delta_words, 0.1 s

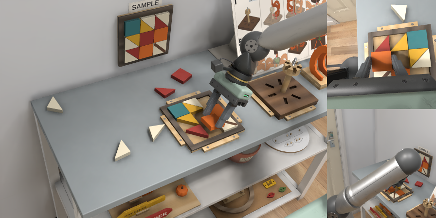R 201 768 749, -37 87 -34, -50 12 86, 49. Camera 823, 6 70 71, 100 -8 0

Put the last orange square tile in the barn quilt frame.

R left 1 down 5 near 1 close 6
